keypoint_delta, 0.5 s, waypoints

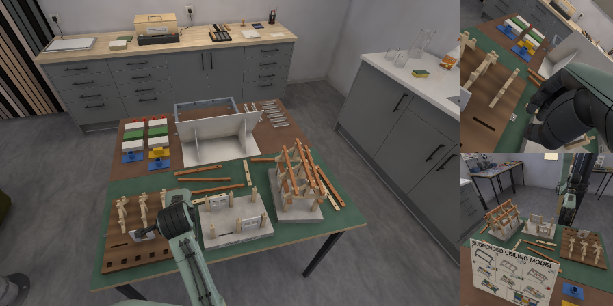R -176 703 387, -1 100 7, -22 -7 97, 16, tips 20 38 149, 31 74 150, 8 74 150, -13 48 79. Base. Head 44 45. Camera 863, 0 71 70, 100 0 0

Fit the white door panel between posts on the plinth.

R365513487499500495496500504t500500500i500499500m500501500r500500500 B500500500
